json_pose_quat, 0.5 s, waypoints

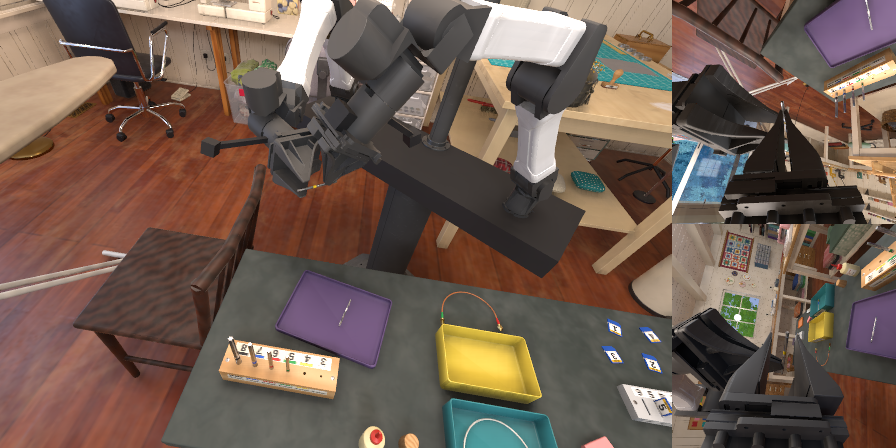R 563 47 237, 11 99 -8, 11 -9 -99, 28. L 516 67 238, 49 -31 -81, 23 95 -22, 2. Camera 821 329 547, -55 -43 -72, -69 72 9
{"right": {"position": [0.563, 0.047, 0.237], "rotation": [0.674, -0.734, -0.004, -0.079], "gripper": 0.028}, "left": {"position": [0.516, 0.067, 0.238], "rotation": [0.272, 0.081, 0.948, -0.142], "gripper": 0.002}}

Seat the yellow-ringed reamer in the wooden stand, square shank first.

{"right": {"position": [0.564, 0.052, 0.236], "gripper": 0.017}, "left": {"position": [0.517, 0.067, 0.238], "gripper": 0.000}}
